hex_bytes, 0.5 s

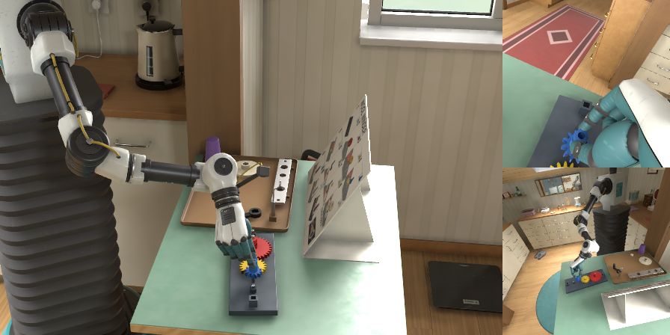R 3 1048 1382, 36 93 -10, -8 -8 -99, 3, tips 17 34 125, 16 59 125, 7 45 63, -10 43 56, -22 42 51. Base. Camera 1130, 0 50 87, 100 0 0

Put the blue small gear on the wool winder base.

7C87F5891800800800FFF800800800800800800800800800800800800800800800800800800
